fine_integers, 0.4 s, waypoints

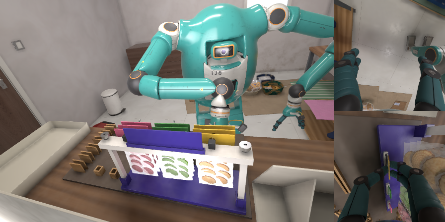R 504 -133 838, 36 -18 -92, 89 -24 40, 0, tips 0 -9 145, 12 7 147, -12 6 146. L 117 364 589, 0 0 -100, -1 -100 0, 126, tips 0 75 145, 12 -74 147, -12 -74 147. Base. Camera 909 -218 1298, -85 -10 -52, -1 98 -18
50430,-13291,83843,22074,16581,2632,0,0,-908,14507,1152,691,14659,-1152,643,14637,11664,36365,58859,31386,-125,-16,12610,0,7514,14545,1152,-7407,14654,-1152,-7407,14654,0,0,0

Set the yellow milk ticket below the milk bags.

50359,-13190,83230,22437,16969,2512,0,0,-134,14172,1152,34,14381,-1151,-29,14363,11664,36368,58858,31387,-125,-17,12610,0,7514,14544,1152,-7407,14654,-1151,-7407,14654,3,0,0
